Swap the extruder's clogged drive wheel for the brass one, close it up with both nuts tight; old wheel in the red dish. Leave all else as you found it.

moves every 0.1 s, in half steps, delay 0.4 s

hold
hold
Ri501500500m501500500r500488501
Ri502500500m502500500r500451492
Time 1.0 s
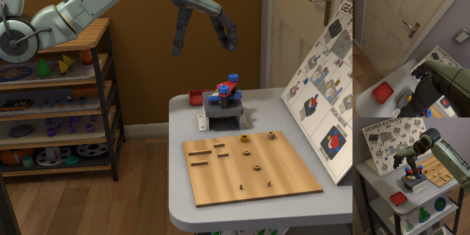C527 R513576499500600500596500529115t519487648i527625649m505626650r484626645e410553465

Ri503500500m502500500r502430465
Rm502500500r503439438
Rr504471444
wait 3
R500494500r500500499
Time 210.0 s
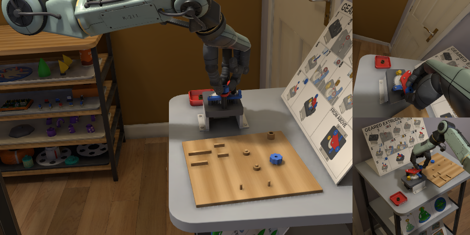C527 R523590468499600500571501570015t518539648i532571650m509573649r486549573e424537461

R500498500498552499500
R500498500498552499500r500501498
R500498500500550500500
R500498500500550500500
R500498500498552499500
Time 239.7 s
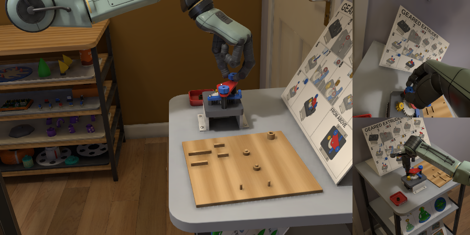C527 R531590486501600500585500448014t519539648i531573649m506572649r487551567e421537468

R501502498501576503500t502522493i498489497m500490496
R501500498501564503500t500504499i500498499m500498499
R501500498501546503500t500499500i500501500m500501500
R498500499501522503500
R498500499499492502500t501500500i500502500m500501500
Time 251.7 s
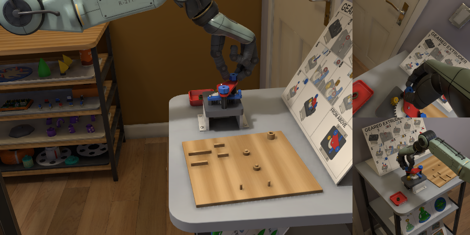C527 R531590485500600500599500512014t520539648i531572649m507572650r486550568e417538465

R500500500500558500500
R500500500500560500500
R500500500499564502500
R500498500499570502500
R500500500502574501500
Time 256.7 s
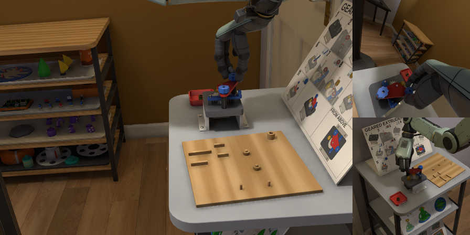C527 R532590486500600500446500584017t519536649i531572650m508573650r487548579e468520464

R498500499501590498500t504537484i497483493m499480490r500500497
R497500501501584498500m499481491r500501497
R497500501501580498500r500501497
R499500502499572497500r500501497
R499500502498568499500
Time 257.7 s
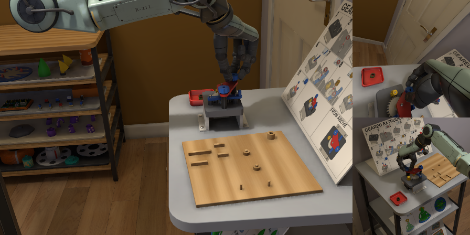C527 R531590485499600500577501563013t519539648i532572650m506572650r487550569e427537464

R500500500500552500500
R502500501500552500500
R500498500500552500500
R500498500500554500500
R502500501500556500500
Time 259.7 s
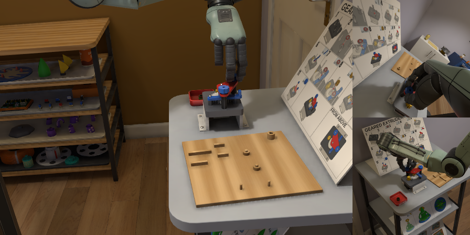C527 R532590486500600499503499400018t518536648i532573650m506573651r487552568e447529482

R498500499501420498500t500494500i500506500m502508500r500497508
R500500500501424498500t500497500r500498508
R500500500501432498500m501500500r500499505
R500500500501438498500r500500504
R498500499501440498500r500500502
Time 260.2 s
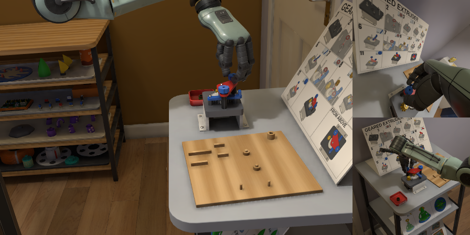C527 R531590486499600500561501421032t519531649i531582650m506581650r487550572e433535475

R500500500501442498500
R500500500501446498500
R500500500501448498500
R501500498503448499500
R501500498503448499500
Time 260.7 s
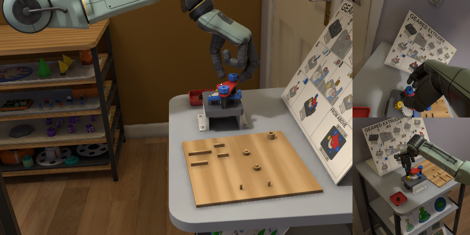C527 R531590486499600499596501472035t519529649i531583650m508583650r487549579e419538467

R500500500501448498500
R500498500500450500500
R501498498502450501500
R501500498502446501500
R500502500500442500500
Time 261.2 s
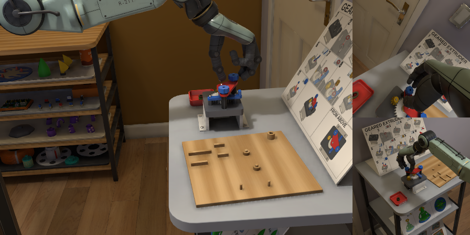C527 R531590485500600500597500522035t519529649i531583650m508583650r487549579e417538465

R500502500500440500500
R501500498501436503500
R501500498501428503500
R502500501499422502500
R503500499499418502500
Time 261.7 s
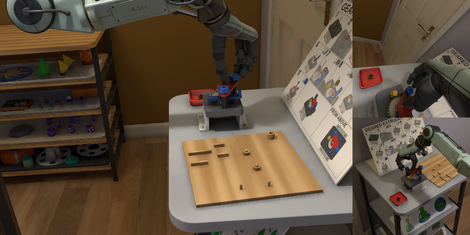C527 R531590485501600500573500569035t519529649i531583650m508583650r487549579e425537464

R501500498499414502500
R500498500499412502500t500503500i499497500m500498500
R499498502499412502500t500505500i499495500m500495500
R500498500499416502500i500495500
R500498500498446504500t500504500i500495500m500495500
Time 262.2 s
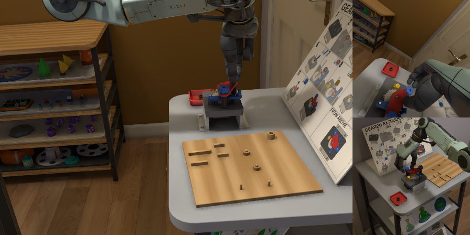C527 R532590485501600500508500600035t519529649i531583650m508583650r487549579e445532461

R500498500498480504500t500504500i500495500m500495500
Rt500504500i500495500m500495500
Rt500504500i500494500m500495500
R500500500500506500500t500499500i500494500m501500500
R500502500500536500500t501512497i499494498m500495498r500500499
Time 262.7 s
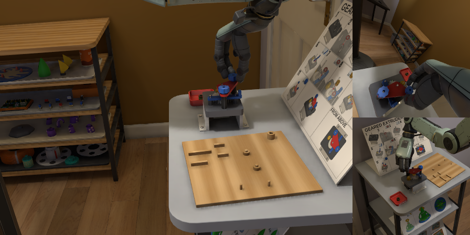C527 R532590485500600501445500583023t519535649i531577650m508577650r487549579e467520463

R500502500498568499500t503526491i498489495m499488494r500500496
R498500499498586499500t505538484i497483492m499482491
R498500499500592500500r500500496
R500500500503590499500i496483493m499482492r500500497
R498500499501586498500r500500497
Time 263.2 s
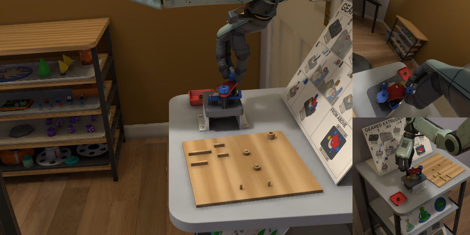C527 R532590485500600500461500592017t519537649i531572650m508574650r487549579e465522463

R497500501499582497500r500501497
R499500502501574498500i497482493r500501497
R500500500500568500500
R500500500498564499500r500501497
R500498500499560497500
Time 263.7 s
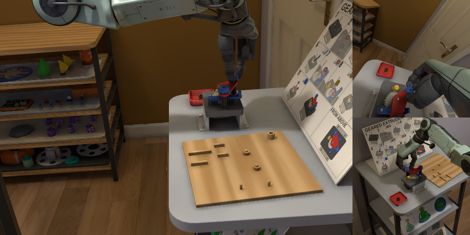C527 R531590485499600500543500590015t519539648i530572650m508573649r487549573e440533462

R500498500501556498500
R500498500500554500500r500501498
R500498500498552499500
R500500500498552499500
R500498500500552500500
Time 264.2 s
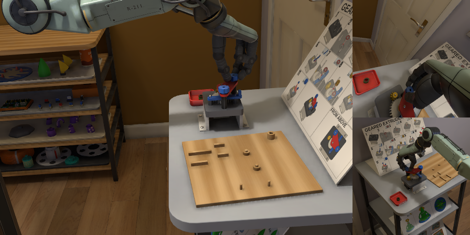C527 R531590485500600500588500548014t519539648i531572650m507573649r487550569e422537465

R500498500500552500500
R500500500500554500500
R500498500500556500500
R500498500500556500500
R500500500499556502500
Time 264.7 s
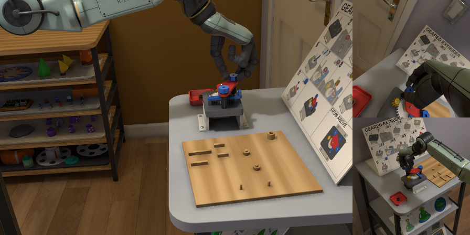C527 R531590486500600500600500499014t519539648i531572650m507573650r487551567e416538466

R500498500499562502500
R501498498500568500500
R501500498500572500500
R500498500501576503500
R501498498501580503500
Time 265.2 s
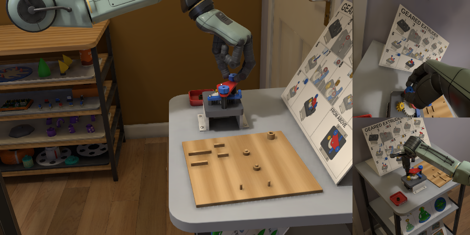C527 R531590486500600500585500447014t519539648i531572650m507573650r487551567e421537468

R501498498499576502500t502518494i498490497m500491496
R500498500499562502500t500501500i500501500m500499500
R498498499501540503500t500499500m500501500
R498500499501516503500i500501500
R498502499500484500500m500500499
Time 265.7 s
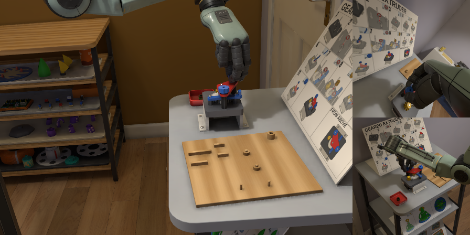C527 R532590486501600500528500404014t520539648i531572650m507573649r487551567e438533477

R500500500500446500500t500500499i500501500m500501500
R498500499500422500500t500496500i500505500m500505500r500500501
R498500499500416500500t500492500i499509500m500510500r500498506
R498500499501418498500t500493500m500508500r500497508
R500500500501424498500t500497500i500504500m501504500r500497508
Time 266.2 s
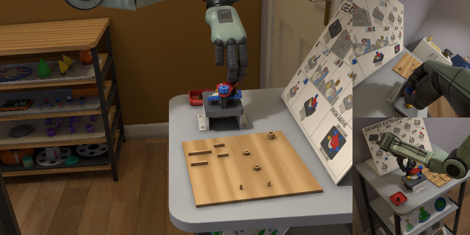C527 R532590486500600500515500401019t520536648i531574650m507574649r487551567e446530481

R500500500501432498500r500499506
R500500500501436498500r500500504
R498500499501438498500m500499500r500500503
R498498499501442498500r500500502
R501498498501446498500
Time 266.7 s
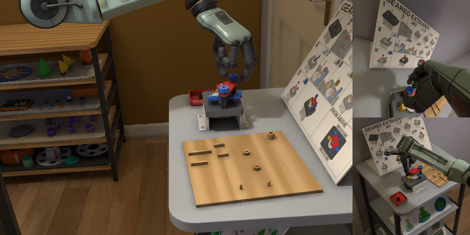C527 R531590486499600500578500438035t520529648i531583650m508583650r487548576e426537471

R501500498501448498500
R503500499503448499500
R500498500503448499500
R500498500501448498500
R501500498501450498500
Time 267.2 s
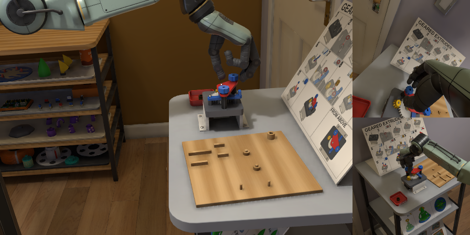C527 R531590485499600499599500489034t520529648i531583650m508582650r487548580e417538466

R501500498500448500500
R500500500502446501500
R500500500502444501500
R501500498500440500500
R501500498499438502500
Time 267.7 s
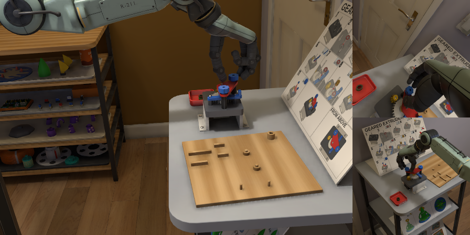C527 R531590485500600500594500533034t520529648i531583650m508582650r487548580e418538465

R501500498499432502500
R502500501499424502500
R502500501501420503500
R501500498501416503500
R501500498499412502500i500498500m500499500
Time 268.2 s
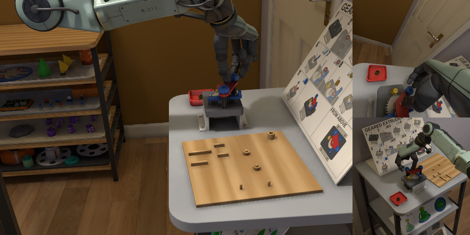C527 R531590485501600500556500583034t520529648i531583650m508582650r487548580e430536463

R500500500499412502500t500504500i500495500m500495500
R500498500498412504500
R499498502498434504500i499495500m500495500
R501498503499472502500t500503500i499495500m500495500
Rt500503500i500495500m500495500
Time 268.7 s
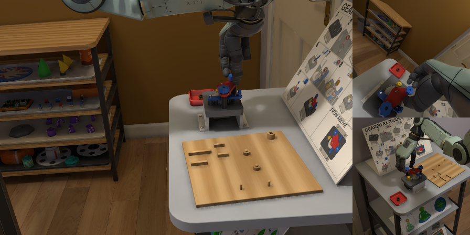C527 R532590485501600501479500598033t520529648i531582650m508582650r487548580e454528461

R498498499t500503500i500495500m500495500
Rt500504500i500495500m500495500
Rt500500501i500499500m500499500
R501500498500508500500t501514496i499493497m499493496r500500498
R499500497498540499500t503528490i498487495m499487493r500500496
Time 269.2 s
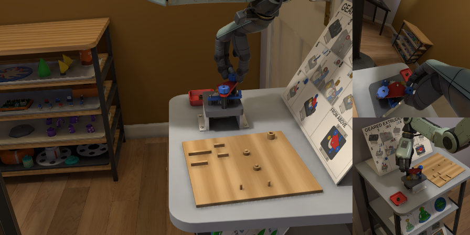C527 R532590485500600501445499583020t520535648i531574650m508574650r487548580e468520464

R498500499498572499500t504534486i497483493m499483492
R498500499500588500500t504534486i497482493m499483492r500500496
R498500499502592501500r500500497
R498500499501588498500r500500497
R498500499499584497500r500501497
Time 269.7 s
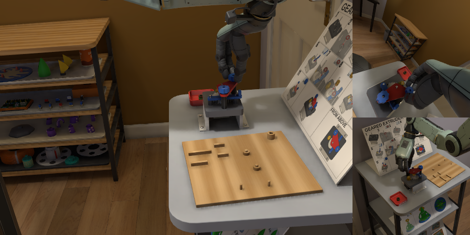C527 R532590485500600499464501593015t520538648i531572650m508573649r487548577e464522463

R499498502501580498500
R499498502501574498500r500501497
R499498502498568499500
R499498502498564499500r500501497
R500498500499560497500
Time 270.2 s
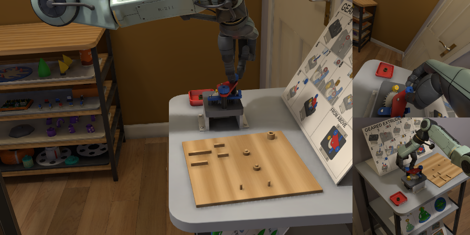C527 R531590485499600500545500589014t518539648i532571650m507572649r487549572e439534462

R500498500499556497500
R500498500500552500500t506532487r500502499
R500498500500552500500
R500498500498552499500
R500498500498552499500
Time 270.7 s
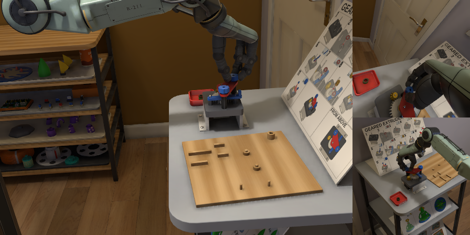C527 R531590485500600500589500546014t518539648i532571650m507572649r487550568e422537465

R500498500500552500500
R500498500500552500500
R500498500500554500500
R500498500500556500500
R500498500499558502500t506532487i495482493
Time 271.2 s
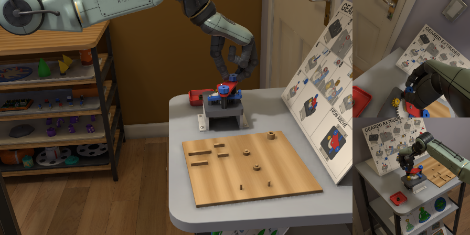C527 R531590485500600500600500497014t519539648i532571650m507572649r487552567e416538466

R500498500499562502500
R500498500500568500500
R500498500500572500500
R500498500499576502500
R500498500499582502500t505531487
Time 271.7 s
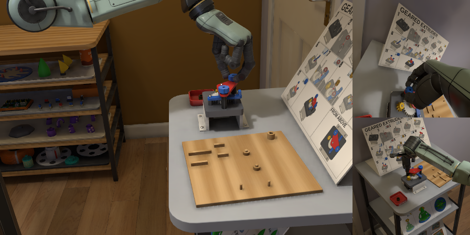C527 R531590486500600500584500446014t519539648i532572650m507572649r487552567e421537469

R500498500499574502500t502515495i498491497m500493497
R500498500501558503500t499500500i501500500m500500501
R500498500501538503500t500499500i500501500m500501500
hold
R500500500502480501500t501500500i499501500m500501499
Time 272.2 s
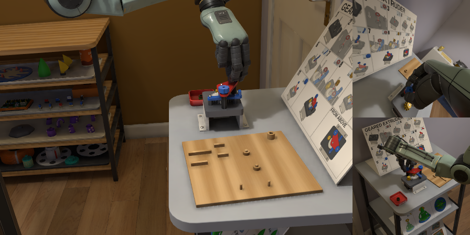C527 R531590486501600500526499403014t520538648i531572650m507571649r487552567e438533478

R500500500500442500500t501500500i499501500
R498500499500420500500t500496500i500506500m500505500r500499501
R498500499500418500500t500492500i500510500m501510500r500498506
R498500499501420498500t499493500r500497508
R500500500501424498500t500497500i499504500m501505500r500497508
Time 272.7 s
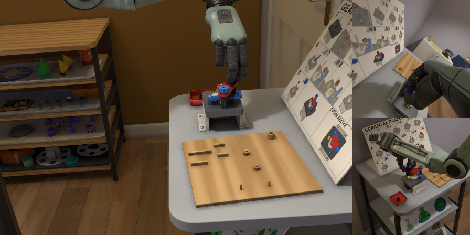C527 R532590486500600500516500401019t520536648i531574650m507574650r487552567e446530481

R500500500501430498500i499500500r500499506
R498500499501436498500m501499500r500500504
R498500499501440498500
R500500500501444498500
R501500498501446498500r500500501
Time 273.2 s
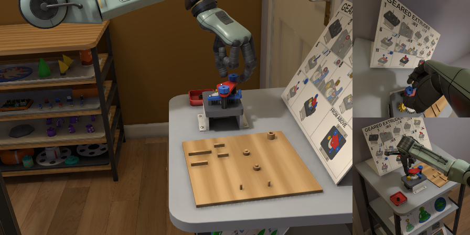C527 R531590486499600500579501439036t520529648i531584650m508583650r487548576e426537471

R499500497501448498500
R500500500503448499500
R500500500503448499500
R501500498501450498500
R501498498501450498500
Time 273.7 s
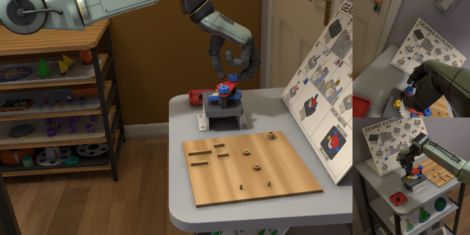C527 R531590485499600499600501490034t520529648i530583650m508583650r487549579e417538466

R500500500502448501500
R500500500502446501500
R501500498500442500500
R501500498499440502500
R500500500499438502500
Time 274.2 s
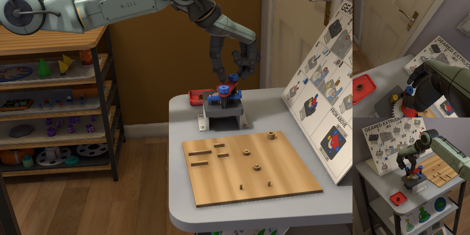C527 R531590485501600500592500539034t520529648i530583650m508583650r487549580e418538465

R500500500499430502500
R501500498501424503500
R503500499501420503500
R503500499499416502500
R500500500499412502500t500501500i500497499m500498500
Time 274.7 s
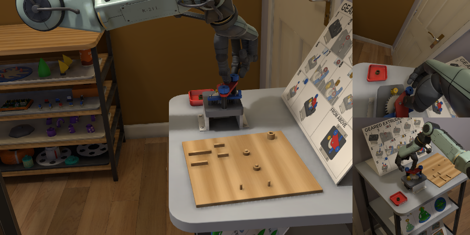C527 R531590485501600499555500584034t520529648i530583650m508583650r487549580e431536463

R500500500499412502500t500504500i500494499m500496500
R500498500499412502500i500495500m500496500
R499498502498438504500t500504500i500497500m500496500
R499498502498476504500t500503500i500497500m500496500
Rt500503500i500496500m500496500
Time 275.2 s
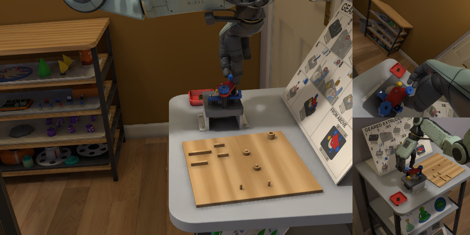C527 R532591485501600500478500597033t520530648i530581650m508582650r487549580e455528461

Rt499503500m500495500
Rt500504500i500496500m500495500
Rt500499500i500496500m500501500
R500502500500526500500i500495500m500501500
R501502498500562500500t501510498i500497499m499494498r500500499
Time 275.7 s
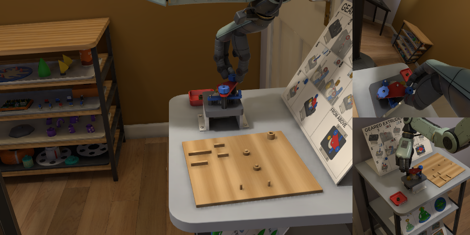C527 R531590485500600501445500583021t520535648i530575650m508575650r487549580e468520464

R499500497500584500500t502525493i498490496m499487495r500500496
R499500497500592500500t504536486i497484493m499482492
R500500500501590498500t504535486i497482493m499481491r500500496
R500500500499586497500i497482493m499480491r500500497
R499500502499582497500t504534486r500500497
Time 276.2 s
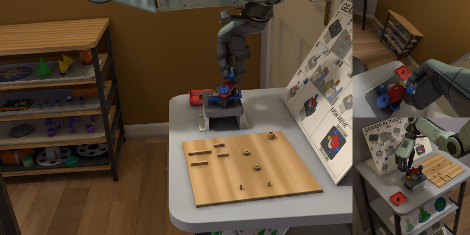C527 R531590485499600500473500596017t520537648i531572650m508574650r487549579e462524462

R499500502501576498500r500500497
R498500499501570498500t504535485r500501497
R498500499500566500500
R500500500498562499500r500501497
R500498500498556499500
